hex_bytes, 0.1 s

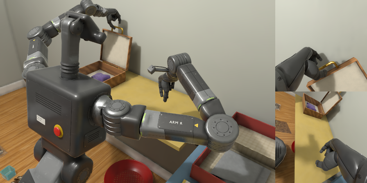R 134 570 899, 2 100 -8, -21 8 97, 17, tips 15 24 124, 15 70 125, 7 43 74, -10 40 66, -21 39 59. L -113 405 1439, 36 88 31, -57 47 -68, 22, tips 15 -20 124, 15 -72 125, 6 -43 74, -10 -40 66, -22 -39 59. Base. Camera 733, 2 52 85, 100 -3 0

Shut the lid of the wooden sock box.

800800800800800800D208008008008008008008008008008008008008008008007FF7FB845800800800D168017F480080180D800800800800800800800800800800800800800
